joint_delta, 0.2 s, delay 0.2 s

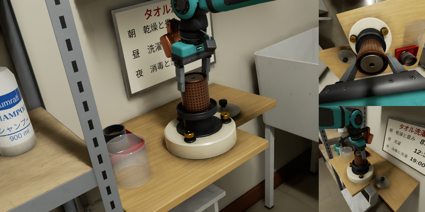R joints -6 1 97 -1 72 11, 703 65 191, 16 -1 -99, 7 100 0, 79. Camera 59 667 518, 74 -54 -40, -64 -75 -16

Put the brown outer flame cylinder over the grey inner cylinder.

R500500504499495500519
